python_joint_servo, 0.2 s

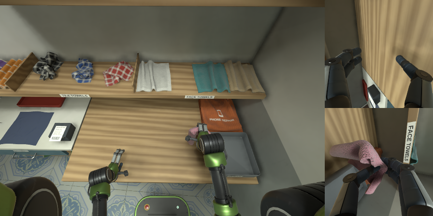R joints -9 -20 130 -5 -91 14, 476 -202 305, 86 -10 -51, 50 -6 86, 0, tips 0 -5 141, 12 10 146, -12 9 146. L joints 15 -33 113 6 -67 -26, 369 241 137, 80 -12 -58, -58 9 -81, 78, tips 0 49 145, 12 -47 146, -12 -47 146. Torso joints 817. Base. Head 0 54. Camera 104 0 1013, 58 0 -81, 0 -100 0
right.servo_j([-0.150, -0.346, 2.276, -0.083, -1.597, 0.249])
right.gripper.move(0.000)
right.move_thumb(0.000, -0.005, 0.141)
right.move_index(0.012, 0.010, 0.146)
right.move_middle(-0.012, 0.009, 0.146)
left.servo_j([0.270, -0.579, 1.967, 0.110, -1.161, -0.457])
left.gripper.move(0.078)
left.move_thumb(0.000, 0.049, 0.145)
left.move_index(0.012, -0.047, 0.146)
left.move_middle(-0.012, -0.047, 0.146)
torso.move(0.817)
base.move(0.000, 0.000, 0.000)
head.move(-0.001, 0.951)

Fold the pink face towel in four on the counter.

right.servo_j([0.041, -0.380, 2.341, -0.015, -1.582, 0.036])
right.move_thumb(0.000, 0.019, 0.126)
right.move_index(0.012, -0.016, 0.132)
right.move_middle(-0.012, -0.018, 0.131)
left.gripper.move(0.079)
left.move_middle(-0.012, -0.048, 0.146)
head.move(0.000, 0.951)
